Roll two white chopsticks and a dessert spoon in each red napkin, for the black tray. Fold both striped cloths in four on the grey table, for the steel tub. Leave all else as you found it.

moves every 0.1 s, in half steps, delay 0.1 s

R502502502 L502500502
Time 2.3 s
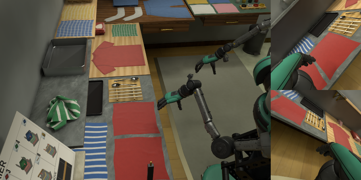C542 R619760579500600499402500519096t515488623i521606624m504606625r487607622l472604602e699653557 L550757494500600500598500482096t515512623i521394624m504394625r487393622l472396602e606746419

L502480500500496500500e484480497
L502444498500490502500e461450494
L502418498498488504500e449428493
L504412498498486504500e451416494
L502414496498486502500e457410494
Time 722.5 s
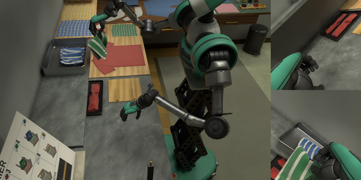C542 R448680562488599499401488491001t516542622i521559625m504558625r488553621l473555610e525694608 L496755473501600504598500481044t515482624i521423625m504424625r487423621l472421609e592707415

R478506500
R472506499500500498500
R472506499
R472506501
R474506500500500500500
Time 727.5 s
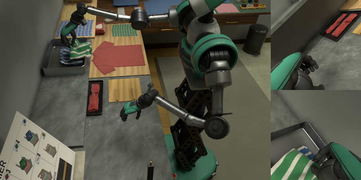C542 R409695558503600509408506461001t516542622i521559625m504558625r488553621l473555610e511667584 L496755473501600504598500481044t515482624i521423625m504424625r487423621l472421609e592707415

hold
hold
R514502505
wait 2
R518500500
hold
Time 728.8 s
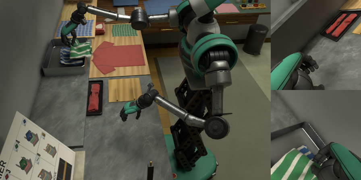C542 R410694558503600508408506462001t516542622i521559625m504558625r488553621l473555610e512668585 L496755473501600504598500481044t515482624i521423625m504424625r487423621l472421609e592707415

R530482503498504498500
R530482503498504498500
R531484505500506498500
R529488505500506496500
R527494506500506496500
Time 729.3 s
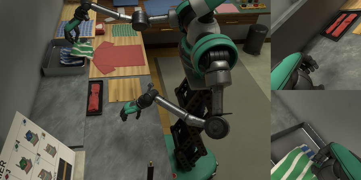C542 R415689559505600507406507466001t516542622i521559625m504558625r488553621l473555610e512672589 L496755473501600504598500481044t515482624i521423625m504424625r487423621l472421609e592707415

R526496504499506494500
R528496503499506494500
R528494503500506496500
R527498506500506496500
R518506504499506494500
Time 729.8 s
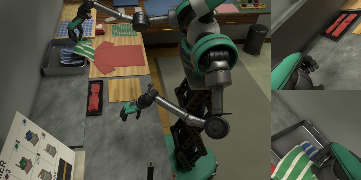C542 R421687560509599507405511471001t516542622i521558625m504558625r488553621l473555610e513674591 L496755473501600504598500481044t515482624i521423625m504424625r487423621l472421609e592707415

R510518501
R508522499498502496500
R508524501498504496500
R508522501500504496500
R508520501
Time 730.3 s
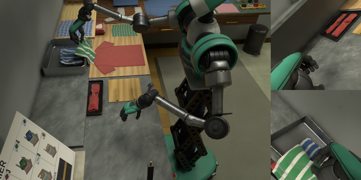C542 R422692561514599506404515475001t516542622i521558625m504558625r488553621l473555610e514677591 L496755473501600504598500481044t515482624i521423625m504424625r487423621l472421609e592707415

R508512501500502498500
R508506501
hold
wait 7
R506508499
R506514499500498500500
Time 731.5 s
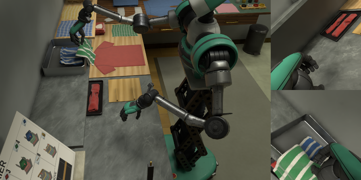C542 R422694561515599506404516476001t516542622i521558625m504558625r488553621l473555610e514677591 L496755473501600504598500481044t515482624i521423625m504424625r487423621l472421609e592707415

R506518499
R506518499502496500500
R506516499
R506516497
R506518497500498500500
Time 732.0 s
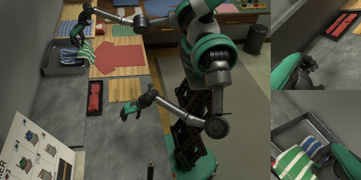C542 R422698561516599507405517474001t516542622i521558625m504558625r488553621l473555610e514679591 L496755473501600504598500481044t515482624i521423625m504424625r487423621l472421609e592707415

R506518499
R506510499500498500500
hold
hold
R508502501500500500500
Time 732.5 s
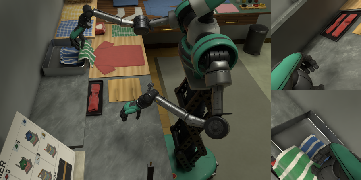C542 R422701560516598508405517473001t516542622i521558625m504558625r488553621l473555610e514680591 L496755473501600504598500481044t515482624i521423625m504424625r487423621l472421609e592707415

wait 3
R500502500
R494506501
R492508501500500502500
R494508501
R494508501498500502500
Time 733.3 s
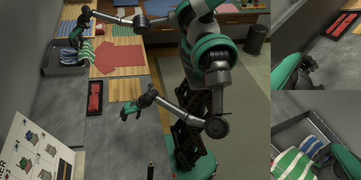C542 R420702560516598508405517473001t516542622i521558625m504558625r488553621l473555610e514678590 L496755473501600504598500481044t515482624i521423625m504424625r487423621l472421609e592707415

R494508501498500502500
R492508501498500504500
R494506501
R494508501498500504500
R496508500498500504500
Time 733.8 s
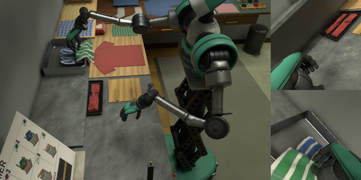C542 R415704560514599507405515472001t516542622i521558625m504558625r488553621l473555610e513675587 L496755473501600504598500481044t515482624i521423625m504424625r487423621l472421609e592707415

R496508500498500504500
R498506500498500504500
R500508500
R504508500498500502500
R510504501
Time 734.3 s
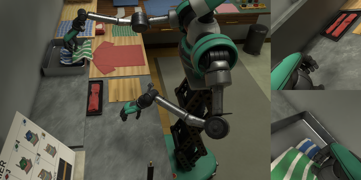C542 R410706560511599506405513472001t516542622i521558625m504558625r488553621l473555610e512671584 L496755473501600504598500481044t515482624i521423625m504424625r487423621l472421609e592707415

hold
R522500502500500502500
hold
hold
hold
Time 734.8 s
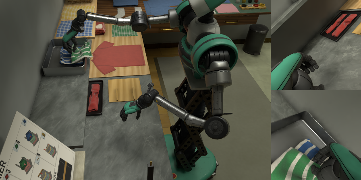C542 R409706560510599506405512472001t516542622i521558625m504558625r488553621l473555610e512670583 L496755473501600504598500481044t515482624i521423625m504424625r487423621l472421609e592707415

hold
hold
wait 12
R510502503499502506500
R502502504497504512500
R498504504495506516500
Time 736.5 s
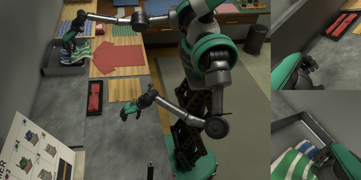C542 R408706560508600506404509473001t516542622i521558625m504558625r488553621l473555610e512670583 L496755473501600504598500481044t515482624i521423625m504424625r487423621l472421609e592707415

R498504504495506516500
R496504504495506514500
R496502502495504514500
R496504500497504514500
R496504502497504514500
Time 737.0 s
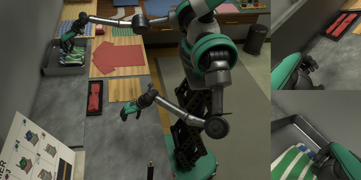C542 R403707560495600502403495477001t516542622i521558625m504558625r488553621l473555610e513676586 L496755473501600504598500481044t515482624i521423625m504424625r487423621l472421609e592707415

R496504502497506512500
R496506502497506512500
R496506500497504512500
R496506502497504514500
R496506502497504512500
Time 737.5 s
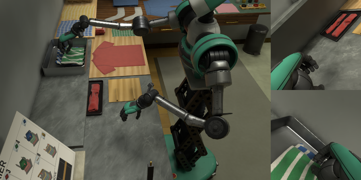C542 R397709560482598500403482482001t516542622i521559625m504558625r488553621l473555610e514679586 L496755473501600504598500481044t515482624i521423625m504424625r487423621l472421609e592707415

R498508502495504511500
R500508500495504511500
R502510502497504508500
R506506501499504506500
hold
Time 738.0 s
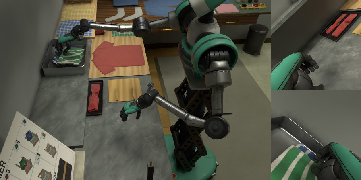C542 R393711560475597498404475486001t516542622i521559625m504558625r488553621l473555610e514680586 L496755473501600504598500481044t515482624i521423625m504424625r487423621l472421609e592707415

hold
hold
R516502503498498500500
R516504503498496500500
R516506503500494500500
R516506503t501508497i500491497m500496499
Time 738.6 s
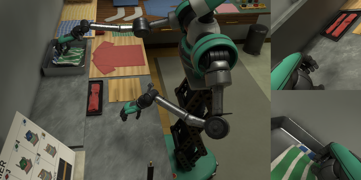C542 R393712560474597497405474485001t516542622i521559625m504558625r488553621l473555610e514681586 L496755473501600504598500481044t515482624i521423625m504424625r487423621l472421609e592707415

R516504503t500506498i500493498m500497499
R514502501498498502500t500504498
Rt500501499i499496498m500499499r500501500l499501500
R514498501t499496501i500500499m500501500r500505500l499505500
R512498501t499489502i500506500m500507500r500509500l500507500
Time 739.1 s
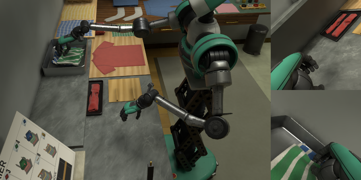C542 R393713560474596496405474483001t516541622i521558625m504557625r488554621l473556610e514681586 L496755473501600504598500481044t515482624i521423625m504424625r487423621l472421609e592707415

R512496501500500502500i500504501m500505501l500508500
R514496501t500488502i500508501m500507501r500509500l500509500
R514498503t500496500i500503500m500502500r500504500l500505500
R514496501498500502500t500494500i500505500m500505500r500506500l500507500
R516496501t500499500i500501500m500501500r500501500l500502500
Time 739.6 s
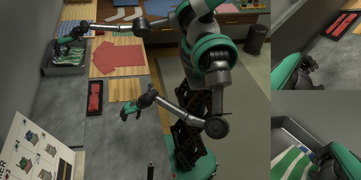C542 R392712560473596497405473483021t515529624i521565625m504565625r488565621l473567610e514679585 L496755473501600504598500481044t515482624i521423625m504424625r487423621l472421609e592707415

R516496501t500495500i500505500m500505500r500505500l500505500
R516498501500500502500m500504500
R518496500
hold
hold
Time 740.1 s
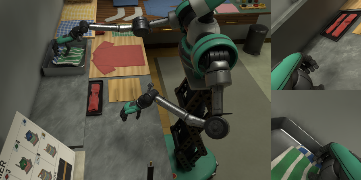C542 R391712560472596496406472483031t515524624i521570625m504570625r488570621l473572610e514679584 L496755473501600504598500481044t515482624i521423625m504424625r487423621l472421609e592707415

hold
hold
R520482504498500502500t500499500i500501500m500501500r500501500l500501500
R522464504t500498500i500502500m500502500r500502500l500502500
R524458504498500500500e494468501
R526458504t500498500e494468499
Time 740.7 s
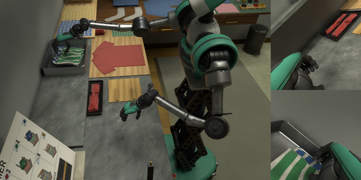C542 R392707560471596496406471483034t515523624i521572625m504572625r487572621l473574610e514679586 L496755473501600504598500481044t515482624i521423625m504424625r487423621l472421609e592707415

R533458509498500498500e494478503
R541458508498498496500e496486504
R545462510499496494500
R545462512501496494500
R545462510501496494500
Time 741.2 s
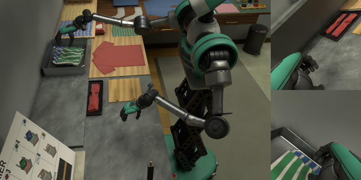C542 R401695562475597495405474481036t515521624i521572625m504572626r487572621l473574610e516682595 L496755473501600504598500481044t515482624i521423625m504424625r487423621l472421609e592706415

R543462510501496492500
R545468512501498492500
R550472516501498492500
R552476517501496492500
R554478517501496492500
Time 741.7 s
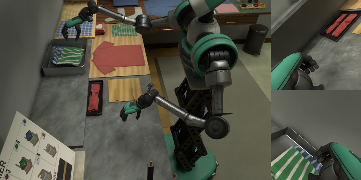C542 R411687565481598496404480479036t515521624i521572625m504572626r487572621l473574610e517683600 L496755473501600504598500481044t515482624i521423625m504424625r487423621l472421609e592706415

R554478517501496492500
R550478516501498492500
R531488509
hold
hold
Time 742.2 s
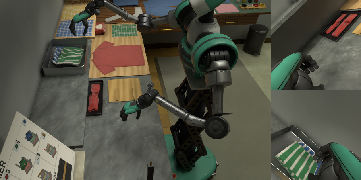C542 R421683568486599497404486476036t515521624i521572625m504572626r487572621l473574610e520684606 L496755473501600504598500481044t515482624i521423625m504424625r487423621l472421609e592706415

R504500500
R502502502500498498500
R490510505501498492500
R477520510503500486500
R471524511503500484500
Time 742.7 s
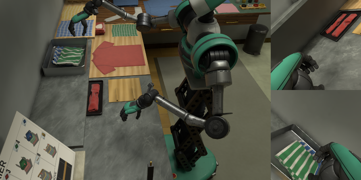C542 R418685570492600498403492476036t515521624i521572625m504572626r487572621l473574610e517680603 L496755473501600504598500481044t515482624i521423625m504424625r487423621l472421609e592706415

R473526511504500482500
R475524510504500482500
R481522510505500484500
R495514507
hold
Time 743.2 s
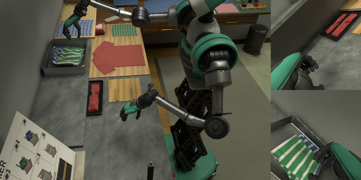C542 R411690572507600501403508475036t515521624i521572625m504572626r487572621l473574610e513669595 L496755473501600504598500481044t515482624i521423625m504424625r487423621l472421609e592706415

hold
R512502501
hold
hold
hold
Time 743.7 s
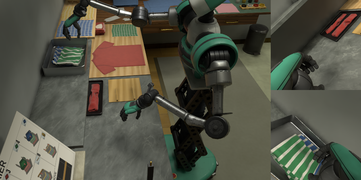C542 R411690572507600502403507475036t515521624i521572625m504572626r487572621l473574610e513668594 L496755473501600504598500481044t515482624i521423625m504424625r487423621l472421609e592706415

R510502497
hold
hold
hold
R522502502498504500500t500497500i500503500m500503500r500503500l500504500
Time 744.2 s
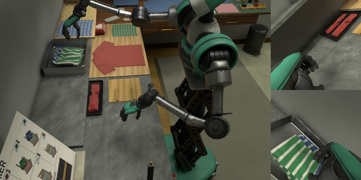C542 R410690572507600502403507475036t515521624i521572625m504572626r487572621l473574610e512667593 L496755473501600504598500481044t515482624i521423625m504424625r487423621l472421609e592706415

R532504501498506500500
R534506501498506502500t500494500i500506500m500506500r500506500l500506500
R532504501496506502500t500498500i500502500m500502500r500502500l500502500
R532504501496508500500t500494500i500506500m500506500r500506500l500505500
R532506501498508500500t500498500i500502500m500502500r500502500l500502500
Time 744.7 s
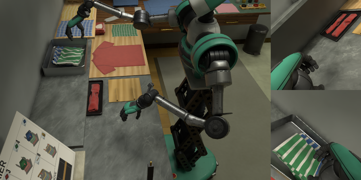C542 R417691572505600499402505481046t515516624i521578625m504578626r487578621l473580610e515676599 L496755473501600504598500481044t515482624i521423625m504424625r487423621l472421609e592706415

R532506499498506502500t500493500i500507500m500507500r500507500l500505500
R532506499496506502500t501498500i500501500m500501500r500502500l500501499
R530504501496506500500t501493500i500506500m500506500r500507500l500506499
R530506501498506500500t500498500i500501500m500501500r500502500l500502500
R528510499498508502500t500493500i500507500m500507500r500507500l500507499
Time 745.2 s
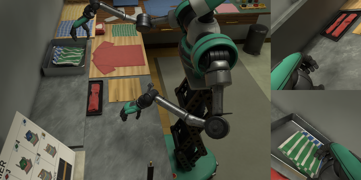C542 R423692572504600497401504487059t515510624i521584625m504584626r487585622l473586609e518682603 L496755473501600504598500481044t515482624i521423625m504424625r487423621l472421609e592706415

R528516497498510502500t500499500i500501500m500501500r500501500l500501500
R526520500498510500500t500494500i500507500m500507500r500506500l500505499
R526520500498508500500t500498500i500502500m500502500r500501500l500499501
R526520500498508502500t500493500i500507500m500507500r500507500l500504499
R526518500500510502500t500498500i500501500m500501500r500502500l500502499e504508502
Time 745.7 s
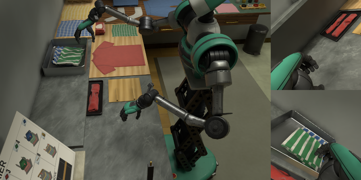C542 R429697571502600495400502495070t515504624i521590625m504590626r487590622l473591609e522689607 L496755473501600504598500481044t515482624i521423625m504424625r487423621l472421609e592706415

R526518500500510502500t500493500i500506500m500506500r500507500l500507497
R526520498498508502500t500498500i500502500m500502500r500502500l500503499
R518524498t500494500i500506500m500506500r500506500l500505498
R510526501500502500500t500498500i500502500m500503500r500502500l500502499
R508528501t500496500i500504500m500504500r500503500l500503499
